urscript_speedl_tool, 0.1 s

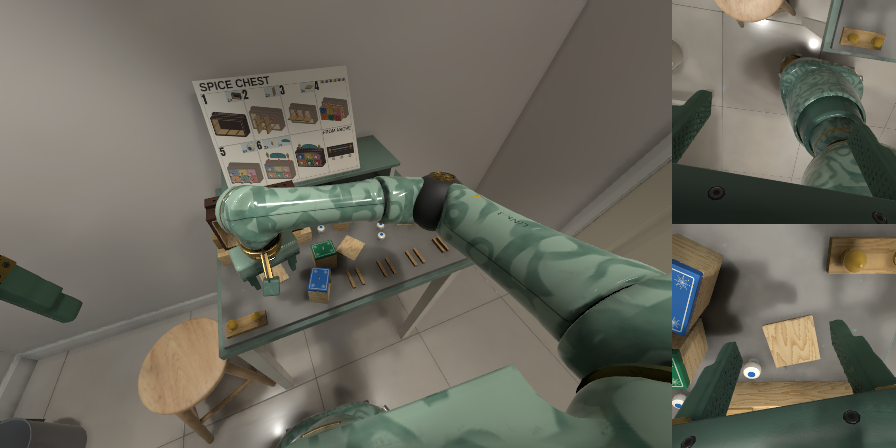R -133 434 244, -5 99 9, -83 0 -55, 71. L -327 220 69, 0 100 0, 96 0 27, 110. Base. Head -16 48. Camera 1346, 0 74 67, 100 0 0

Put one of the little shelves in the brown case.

speedl(in_tool([-0.082, -0.004, 0.017, 0.00, 0.00, 0.00]), a=5) # right
rq_move(89) # right
speedl(in_tool([0.000, 0.000, 0.000, 0.00, 0.00, 0.00]), a=5) # left
rq_move(0) # left
set_base([0.000, 0.000, 0.00])
set_head([0.00, 0.00])
